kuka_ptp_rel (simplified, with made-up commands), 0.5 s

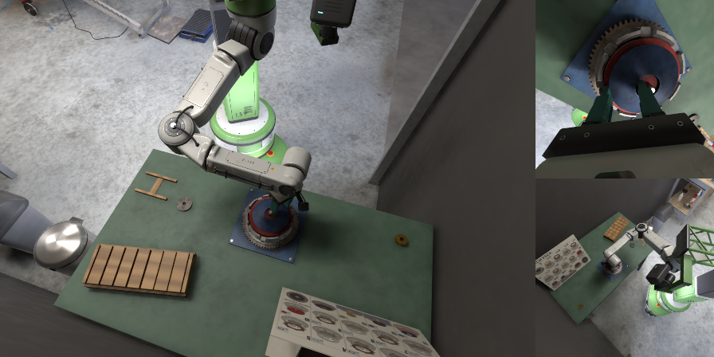R joints 53 76 -98 109 -115 94 34, 746 -11 87, 8 -18 -98, 39 -90 20, 44. Torso joints 456. Base. Camera 1136 -158 970, -49 13 -86, 25 97 1

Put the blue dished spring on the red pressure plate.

PTP_REL {A1 0.28, A2 -0.14, A3 -0.14, A4 -0.10, A5 -0.03, A6 -0.36, A7 -0.33}
GRIP(59.1)
